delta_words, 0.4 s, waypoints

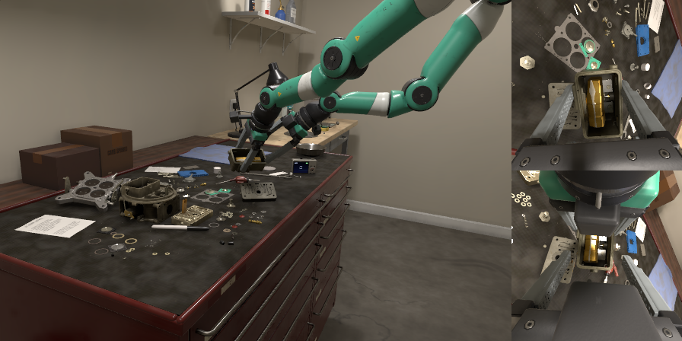R 40 245 1179, -73 65 20, -28 -56 78, 80. L -33 276 1168, -35 81 46, -28 -56 78, 68. Base. Camera 406, 1 26 97, 100 -4 0

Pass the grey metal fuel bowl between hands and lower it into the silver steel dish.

R right 0 tipaway 0 L left 1 up 1 away 1 tipaway 0 close 10 B515384526
